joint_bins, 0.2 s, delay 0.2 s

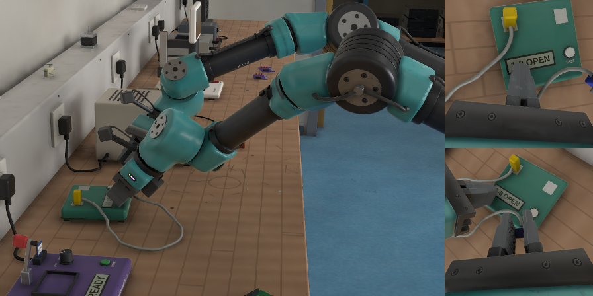R joints -9 62 54 26 32 116, 885 -57 90, 51 57 -64, 75 -66 0, 15. L joints -13 63 74 -70 16 -123, 890 34 51, 63 -15 -76, -23 -97 0, 0. Camera 566 1347 623, 8 -94 -33, -99 -10 3

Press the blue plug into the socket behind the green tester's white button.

124 144 106 83 120 190 2 128 128 128 128 128 128 1
